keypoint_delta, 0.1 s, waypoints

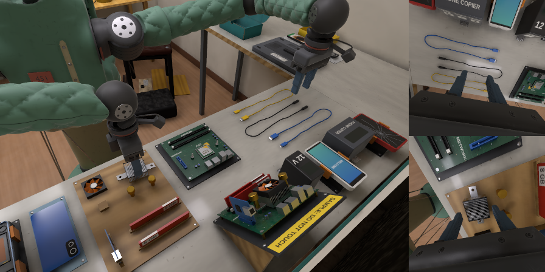R -178 534 418, 0 100 0, 47 0 -88, 68. L 307 414 624, 0 100 0, -81 0 -58, 44. Camera 583, 2 71 70, 100 -3 0

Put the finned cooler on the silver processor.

R499523499500500501499500500 L500500500499499499499499499
